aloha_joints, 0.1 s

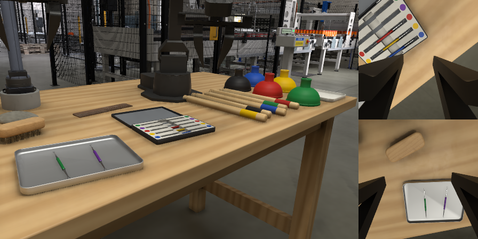R joints 64 41 33 1 106 65, 289 7 192, -2 0 -100, 1 100 0, 66. L joints 19 8 92 0 84 -16, 425 347 160, -6 3 -100, 57 82 -1, 30. Camera 942 -59 234, -80 51 -30, 53 85 3
[0.328, 0.147, 1.600, -0.007, 1.457, -0.282, 0.45, 1.115, 0.715, 0.584, 0.022, 1.852, 1.129, 1.00]

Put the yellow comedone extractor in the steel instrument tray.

[0.380, 0.167, 1.617, -0.007, 1.420, -0.470, 0.31, 1.115, 0.715, 0.584, 0.022, 1.852, 1.129, 1.00]
